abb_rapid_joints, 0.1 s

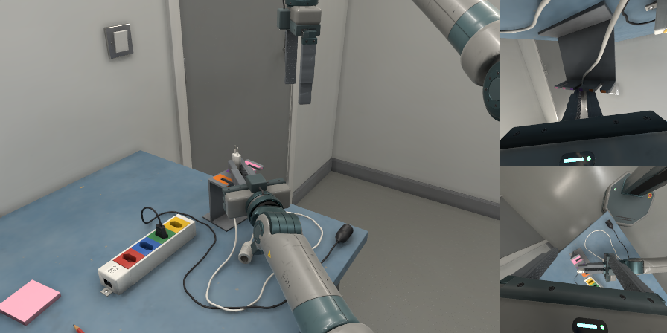R joints 0 111 17 119 -64 94 -147, 402 -484 313, 0 0 -100, 0 100 0, 128. L joints 53 -14 -80 71 34 -4 15, 535 -478 134, 19 -98 0, 98 19 0, 13. Torso joints 711. Camera 602 340 577, -11 -87 -48, -99 12 0
T_ROB_R: MoveAbsJ [-0.1,110.7,17.1,118.7,-63.9,94.1,-147.3], vmax, fine, tool0;
T_ROB_R: g_MoveTo 128.0;
T_ROB_L: MoveAbsJ [53.0,-13.8,-80.3,70.8,34.3,-3.7,15.3], vmax, fine, tool0;
T_ROB_L: g_MoveTo 12.8;
Set_torso [710.5];

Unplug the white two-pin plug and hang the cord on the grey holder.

T_ROB_L: g_MoveTo 0.0;
